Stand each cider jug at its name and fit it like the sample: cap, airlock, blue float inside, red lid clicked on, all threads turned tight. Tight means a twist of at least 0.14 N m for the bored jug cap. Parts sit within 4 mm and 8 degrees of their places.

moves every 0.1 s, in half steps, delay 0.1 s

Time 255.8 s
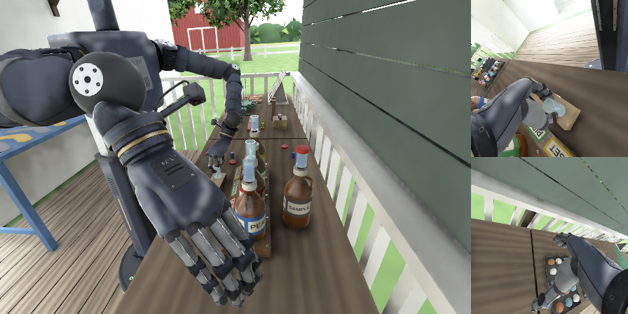C529 R487559297500600500576500435096t515474615i521620615m504620616r487621613l472616593e387511319 L471625455500600500567500575023t516471624i524432625m505432625r490460562l479460556e491540541

Lr500499497l500500498
L500496500
L500480500r500499497l500499498
L500460500
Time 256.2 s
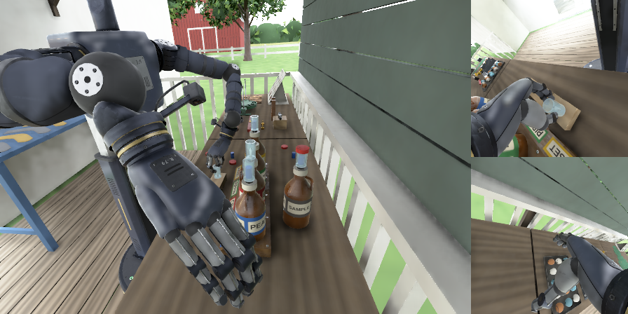C529 R487559297500600500576500435096t515474615i521620615m504620616r487621613l472616593e387511319 L471625455500600500567500575023t515471624i524432625m506432625r490459559l479460553e491540541

L504444499500498500500
L507434496500494500500r500499499l500499499e504466513
L523418487500486500500e507456513
L539404478500478500500e507454510
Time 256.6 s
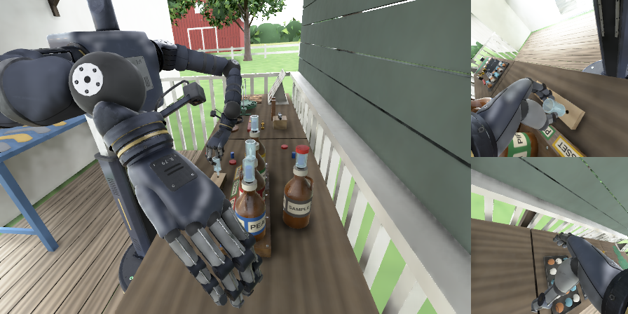C529 R487559297500600500576500435096t515474615i521620615m504620616r487621613l472616593e387511319 L472613455501600500565500576023t515471624i524432625m506432625r490458557l478459552e492534544

L551398472500472500500e507454507
L556396470500468503500e507454505
L559398467500466503500
L564402466500464500500
